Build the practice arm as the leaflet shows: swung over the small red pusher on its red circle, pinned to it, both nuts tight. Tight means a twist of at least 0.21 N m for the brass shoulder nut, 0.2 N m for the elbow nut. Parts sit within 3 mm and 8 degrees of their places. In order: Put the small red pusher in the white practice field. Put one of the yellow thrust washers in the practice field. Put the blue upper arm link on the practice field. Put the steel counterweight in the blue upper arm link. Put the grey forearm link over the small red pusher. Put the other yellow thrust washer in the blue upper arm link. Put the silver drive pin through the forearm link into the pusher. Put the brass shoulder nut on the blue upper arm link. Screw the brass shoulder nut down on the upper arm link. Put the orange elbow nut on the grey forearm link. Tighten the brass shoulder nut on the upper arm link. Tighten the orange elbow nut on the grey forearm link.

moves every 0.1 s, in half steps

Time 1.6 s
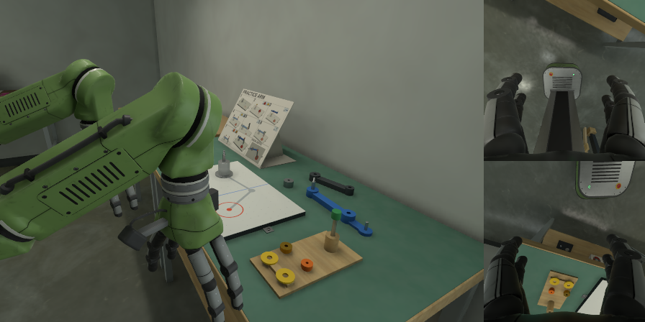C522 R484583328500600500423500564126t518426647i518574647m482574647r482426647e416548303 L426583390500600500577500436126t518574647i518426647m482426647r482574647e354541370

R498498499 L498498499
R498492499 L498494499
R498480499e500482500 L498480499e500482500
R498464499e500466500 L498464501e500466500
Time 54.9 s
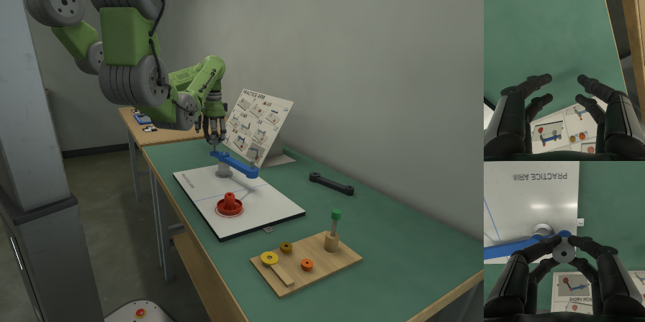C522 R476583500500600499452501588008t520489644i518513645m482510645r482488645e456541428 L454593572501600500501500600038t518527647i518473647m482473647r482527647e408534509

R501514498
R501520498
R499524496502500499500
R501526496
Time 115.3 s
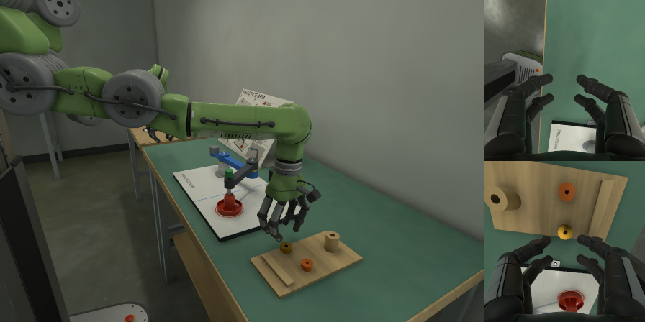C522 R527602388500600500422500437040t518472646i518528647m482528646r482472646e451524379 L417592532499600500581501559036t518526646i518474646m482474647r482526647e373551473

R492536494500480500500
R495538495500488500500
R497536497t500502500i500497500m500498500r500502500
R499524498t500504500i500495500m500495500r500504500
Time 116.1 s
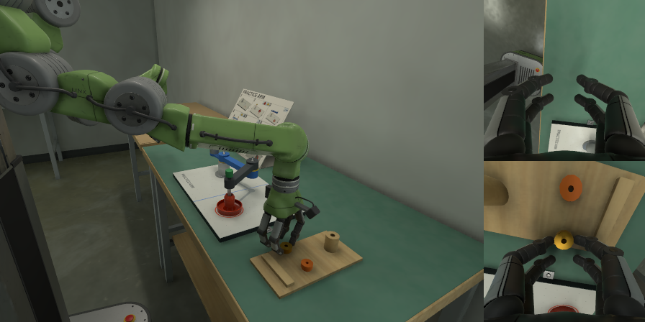C522 R526611387500600500427500432027t518478646i518521647m482521646r482477646e452527379 L417592532499600500581500559036t518526646i518474646m482474647r482526647e373551473

R498500501t500499500i500499500m500499500r500501500
Rt500509497i500486495m500487495r500513496
Rt500518493i500474488m500475489r500525489
Rt500522491i500469485m500471486r500529486
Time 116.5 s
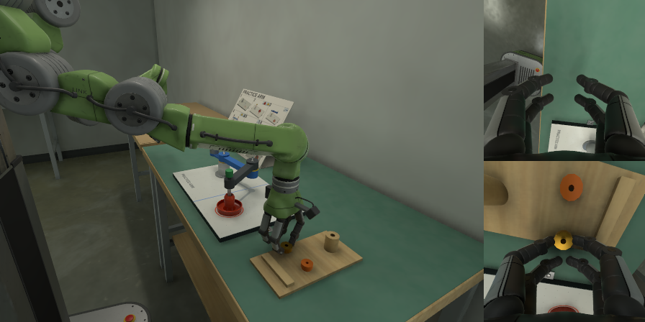C522 R526611388500600500427500432022t518480646i518518646m482505641r482493641e452527379 L417592532499600500581501559036t518526646i518474646m482474647r482526647e373551473

Rt500519492i500473487m500484492r500517492
R498494499t500516495i500478491m500493498r500507498
R498480499t500513496i500481494m500496500r500504500
R496462501500498500500t500511497i500484495m500499501r500502501
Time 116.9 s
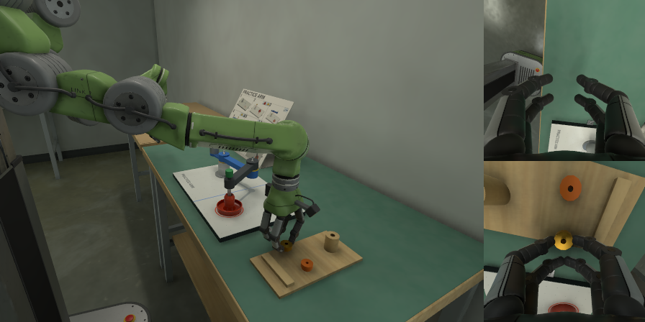C522 R526609387500600500427500432023t518480646i518518646m482505642r482493642e452527379 L417592532499600500581501559036t518526646i518474646m482474647r482526647e373551473

R494438510500492500500t500509497i500487496m500501501r500499501
R488418524500484500500t500507498i500490497m500504501r500496501
R475408551500468500500t500505499i500493498m500506502r500494502
R463408577500452500500t500504499i500494498m500507502r500493502e475478528
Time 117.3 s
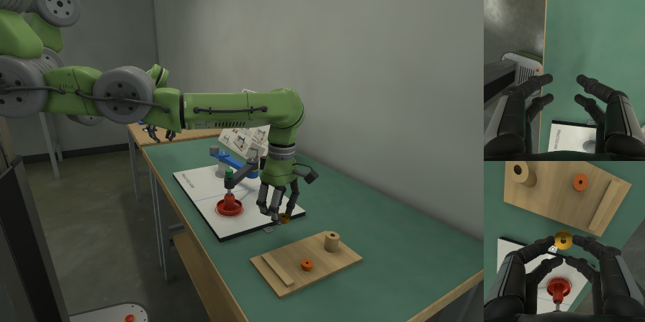C522 R523592395501600501440501420024t518479647i518519647m482510644r482489644e447523380 L417592532499600500581501559036t518526646i518474646m482474647r482526647e373551473

R457414593499442502500t500503499i500496499m500506502r500493502e476480534 Le501502502
R457420599499438502500i500497499m500505502
R454430604501436502500t500502499i500497499m500504501r500496501
R453446607501432502500t500503499i500496499m500502501r500498501
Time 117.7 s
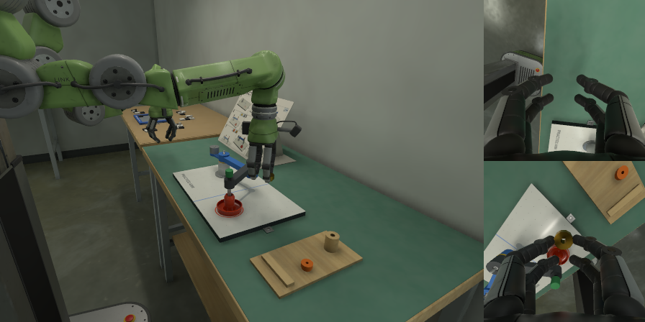C522 R514576416501600500481501402025t518479647i518520647m482516646r482483645e442518387 L417593532499600500581501559036t518526646i518474646m482474647r482526647e373551473

R449468608501430502500t500504499i500494498m500499500r500501500e489490543
R450486610501430502500t500507498i500491497m500495498r500505498
R448498610501430502500i500490497
R450498610501430502500r500504499
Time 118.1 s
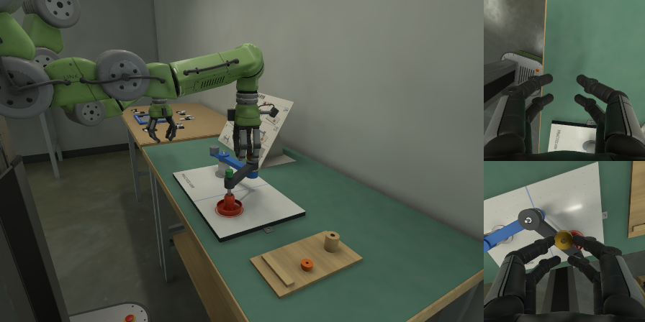C522 R503574440500600500533500405024t518479647i518519647m482512644r482487644e439516397 L417592532499600500581500559036t518526646i518474646m482474647r482526647e373551473

R450498610502430499500t500506498i500492498m500499500r500501500e496498551
R450498610502430499500t500505499i500493498m500501501r500499501e496500553 Le500496500
R449498608502430499500t500504499i500494498m500502501r500497501e497500557
R451498607502432499500i500495499m500503501r500497501e500494560
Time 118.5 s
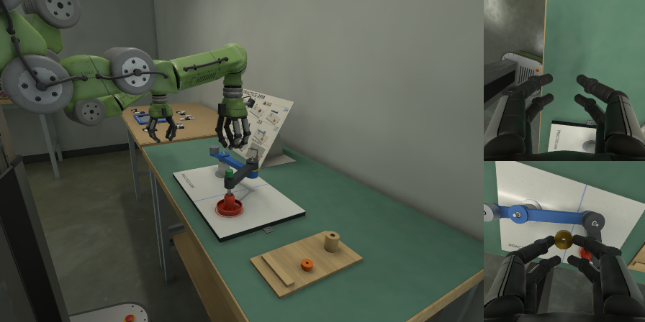C522 R493574464500600499575500434024t518479647i518519647m482513645r482486645e438515408 L417593532499600500581501559036t518526646i518474646m482474647r482526647e373551473

R453510600502436501500t500503499i500496499m500503501r500496501e500494558 Le502502501
R459516590502442501500m500503501
R469532567502454499500t500502499i500497499m500503501r500497501
R479540543504470499500
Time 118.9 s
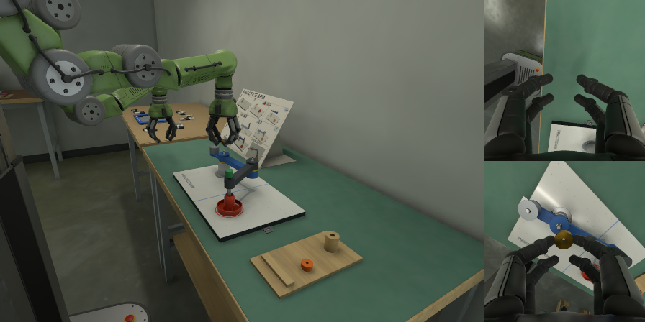C522 R485579481499600499595500468025t518479647i518520647m482516646r482482646e437513420 L417593533499600500581501559036t518526646i518474646m482474647r482526647e373551473

R487536520504486499500i500496499m500501500r500499500
R495520505502496499500t500505499i500493498m500498499r500503499
R499508498t500506498i500491497m500495498r500505498
R499502496502500499500t500507498i500490497m500495498r500506498
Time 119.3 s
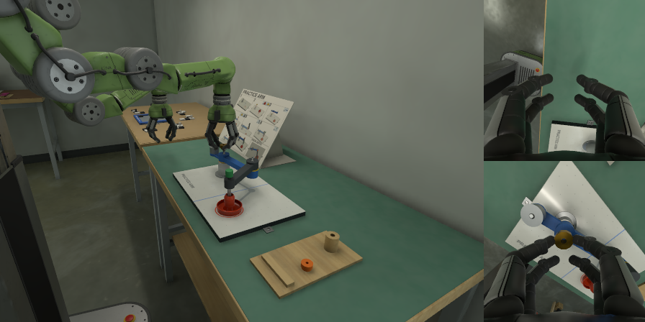C522 R484583483500600499596500471024t518480646i518519647m482514645r482485645e437515422 L417592532499600500581500559036t518526646i518474646m482474647r482526647e373551473

R499500496t500506498i500491497m500497499r500503499
Rt500505498i500492497
Rt500504499i500493498m500501501r500498501
Ri500494498m500502501r500497501
Ri500495499m500502501
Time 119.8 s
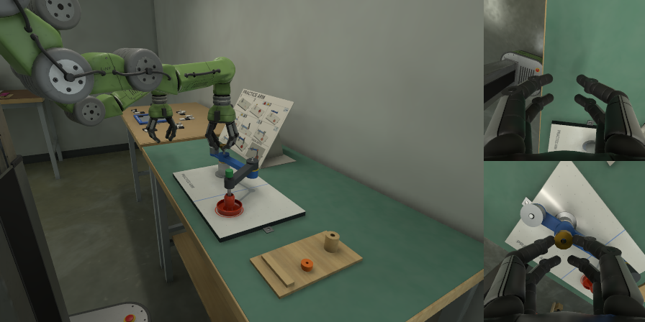C522 R484583483500600500596500471024t518479647i518519647m482513645r482486645e437515422 L417593532499600500581501559036t518526646i518474646m482474647r482526647e373551473

Rt500504499m500502501
Rm500502501r500498501
Rt500503499i500495499
R499498496i500496499m500502501r500498501
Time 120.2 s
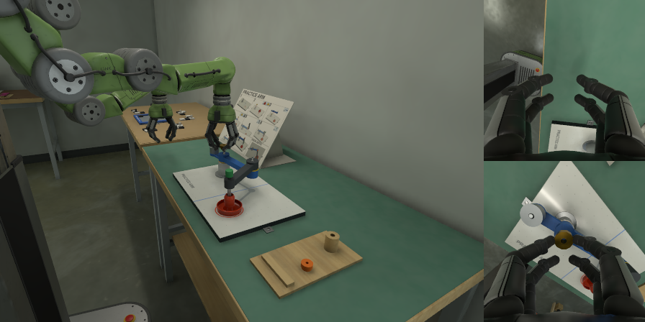C522 R484583483500600500596500471025t518479647i518520647m482515646r482484646e437515422 L417592532499600500581501559036t518526646i518474646m482474647r482526647e373551473

Rt500502500
Rm500502500r500498500
Ri500497499
hold
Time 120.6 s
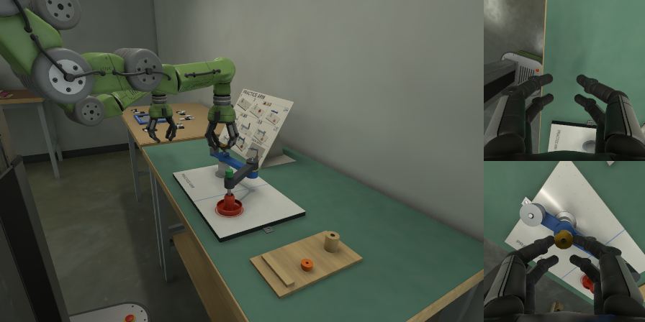C522 R484583483500600500596500471025t518479647i518520647m482517646r482481646e437515422 L417593532499600500581501559036t518526646i518474646m482474647r482526647e373551473

Rm500501500
R499498496t500502499
hold
R499504496
R497512497t500503499i500495498m500499500r500501500
R497514497t500504499i500493498m500497500r500503500
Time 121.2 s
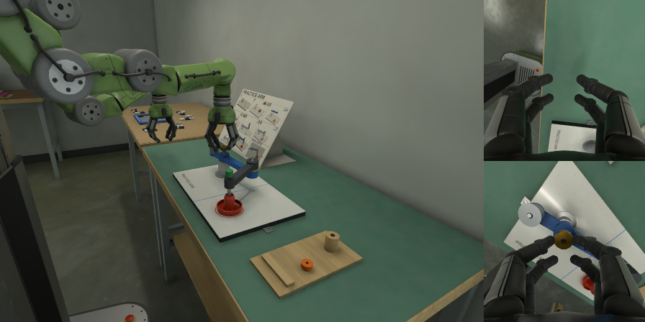C522 R484585483500600500596500471025t518479647i518520647m482517646r482481646e437516422 L417593532499600500581501559036t518526646i518474646m482474647r482526647e373551473

R499512496t500505498i500492498m500496499r500504499
R499508496i500493498
Ri500494499m500499500r500501500
Rt500503499i500495498m500501500r500499500
Rr500498501
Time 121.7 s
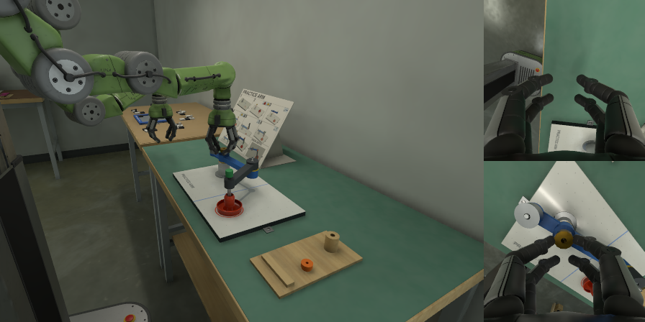C522 R484587483500600500596500471024t518479646i518520647m482514645r482484645e437517422 L417593532499600500581501559036t518526646i518474646m482474647r482526647e373551473

Rt500502500i500496499m500502501
R496498499500514500500t500506499i500490497m500497499r500504499
R492498500500542500500t500512496i500482493m500488495r500512495
R488498503500572500500t500517493i500475489m500481491r500519491
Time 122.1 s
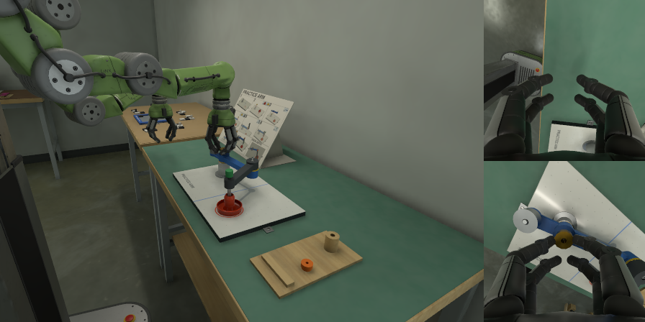C522 R484587483500600500588500452023t518480647i518519647m482508643r482490643e437517422 L417593532499600500581501559036t518526646i518474646m482474647r482526647e373551473

R487498506500594500500t501515494i500477491m500487494r500513494
R486498510499608498500t501514495i500479492m500494498r500506498
R489498511499612498500t500512496i500481494m500497500r500503500
R493498512502612499500t500511496i500483494m500498500r500502500
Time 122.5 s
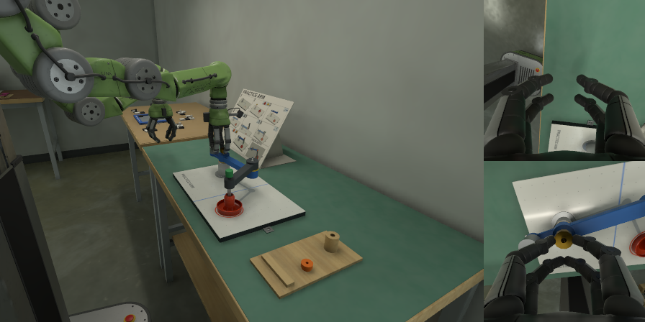C522 R481587486500600500528500404023t518480647i518519647m482506643r482493643e436521423 L417592532499600500581501559036t518526646i518474646m482474647r482526647e373551473

R498498515502612499500t500510497i500484495m500499500r500501500
R500498515500612500500t500509497i500487495m500501500r500499500
R504498513500614500500t500508498i500488496m500503501r500497501
R508500512500614500500t500507498i500490497m500504501r500496501
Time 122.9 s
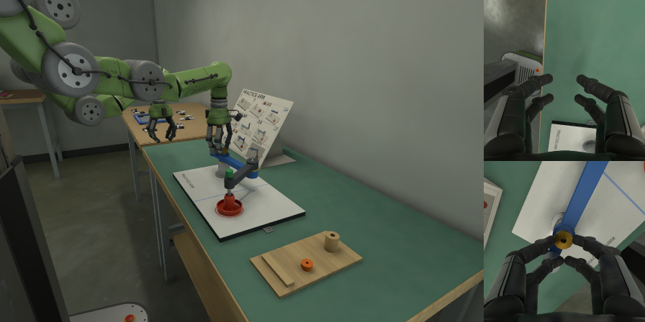C522 R482587490500600500448500414023t518480647i518519647m482507643r482491643e437522426 L417593532499600500581500559036t518526646i518474646m482474647r482526647e373551473

R509500510500614500500t500506498i500491497
R512498507500614500500m500503501r500497501
R514500504502612499500m500501501r500499501
R515500502502612499500t501509497i500488496m500498500r500502500
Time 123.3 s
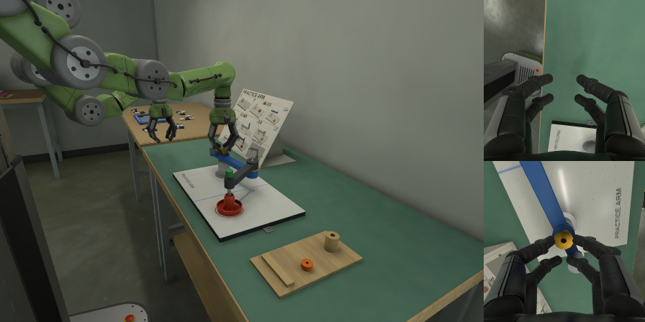C522 R485587492500600500402500481023t518480647i518519647m482510644r482488644e439521429 L417593532499600500581501559036t518526646i518474646m482474647r482526647e373551473

R516498498500612500500i500487496m500497499r500504499
R517498493500612500500
R516500489500614500500i500488496r500501499
R513500486500614500500t500508497i500489496m500501500r500499500
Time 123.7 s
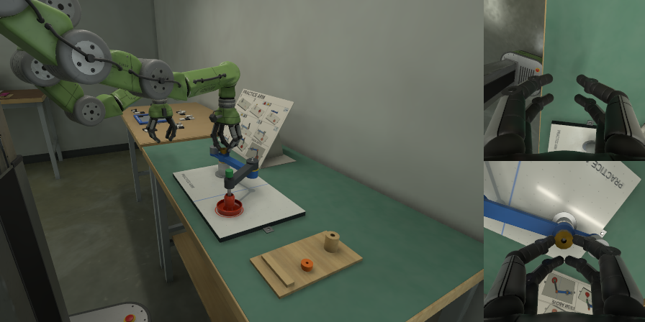C522 R488587491500600500420500560023t518480647i518519647m482508643r482491643e442521429 L417593533499600500581501559036t518526646i518474646m482474647r482526647e373551473

R510498483500614500500t500507498i500490497m500502501r500497501
R507498481500612500500
R505500480500612500500i500489496m500501500r500499500
R500498479500612500500
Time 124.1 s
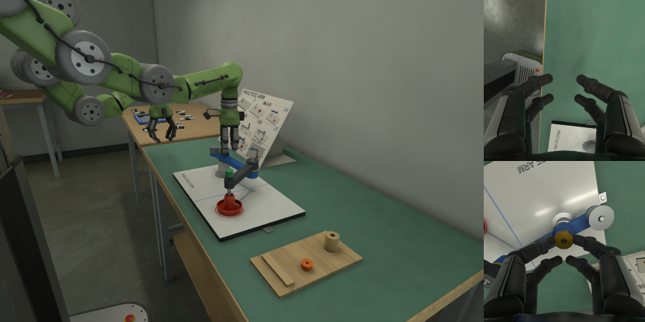C522 R490587488500600500491500600023t518480647i518519647m482509644r482489644e442524427 L417592532499600500581501559036t518526646i518474646m482474647r482526647e373551473

R496498478500612500500
R492500479500614500500
R490498480500614500500t500508498i500487496m500498500r500501500
R487500483500604500500t500504499i500494498m500499500
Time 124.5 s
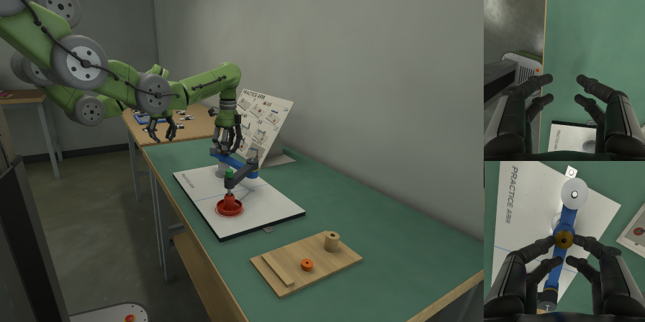C522 R489587484500600500567500574023t518481647i518520647m482509644r482490644e441529424 L417593532499600500581501559036t518526646i518474646m482474647r482526647e373551473

R489500489500584500500t500499500i500499500m500501500r500499500
R492500492500556500500i500501500
R495500495500526500500t500498500i500501500m500503500r500497500
Rt500498500i500502500m500503500r500497500
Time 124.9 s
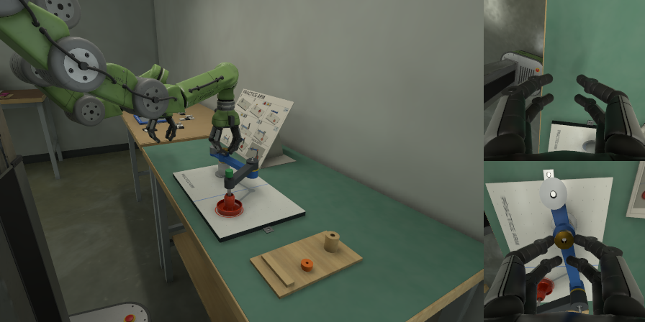C522 R488587483500600500588500547028t518478647i518522647m482510644r482488644e439531423 L417593532499600500581501559036t518526646i518474646m482474647r482526647e373551473

Rt500497499i500502499m500504500r500496500
R501496498500484500500t500494500i500507500m500512502r500489502
R504492501500456500500t500496500i500505499m500513502r500489502
R508486506500424500500m500511502r500490502
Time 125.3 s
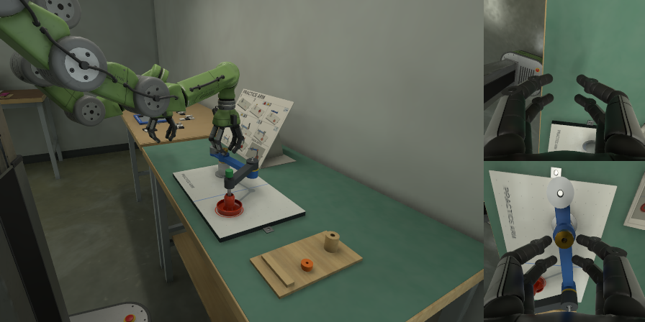C522 R489587484500600500576500565038t518473647i518527647m482522645r482478645e440531423 L417592532499600500581501559036t518526646i518474646m482474647r482526647e373551473

R509480510500398500500m500507502
R508480512500386500500m500504501r500496501
R504486513500382500500
R500492516500380500500
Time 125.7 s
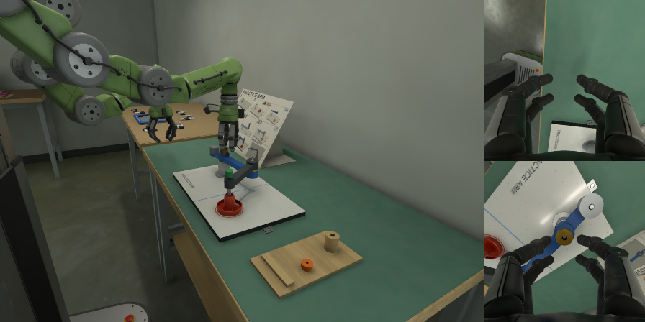C522 R490584487500600500503500600038t518473647i518527646m482527647r482474646e442525426 L417593532499600500581501559036t518526646i518474646m482474647r482526647e373551473

R496498516500380500500
R492498515502380499500
R489498511502380499500
R484498511500380500500
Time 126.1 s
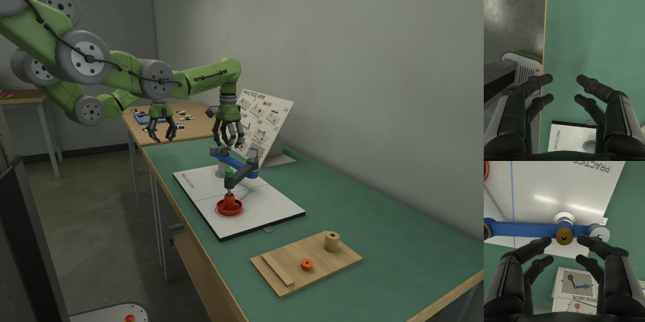C522 R489584491500600500424500565038t518473647i518527646m482527646r482473646e442521429 L417593532499600500581501559036t518526646i518474646m482474647r482526647e373551473

R481498507500380500500
R482496503502380499500
R481500497500380500500
R479500493500380500500
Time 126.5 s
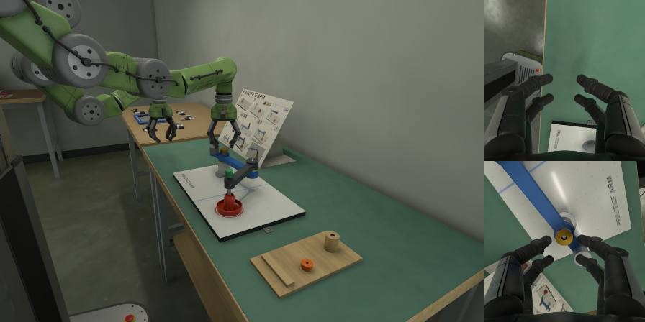C522 R485584492500600500402500483038t518473647i518527646m482527646r482473646e440521429 L417593532499600500581501559036t518526646i518474646m482474647r482526647e373551473

R481498491500380500500e488498493
R482498486500380500500e489496489 Le501498502
R485498483500380500500
R488500480500380500500
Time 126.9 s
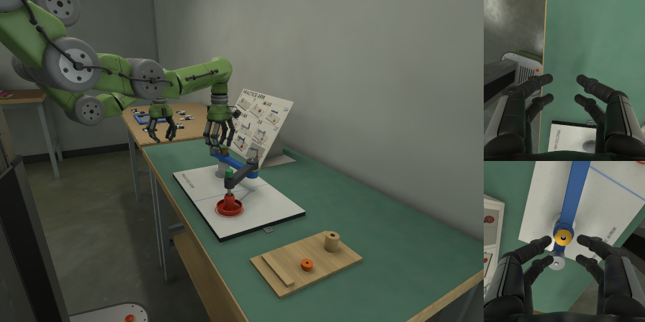C522 R482584489500600500451500413038t518473647i518527646m482527646r482473646e437521427 L417593532499600500581501559036t518526646i518474646m482474647r482526647e373551473

R492498479500380500500
R496500478500380500500
R500500479500380500500
R505500480500380500500
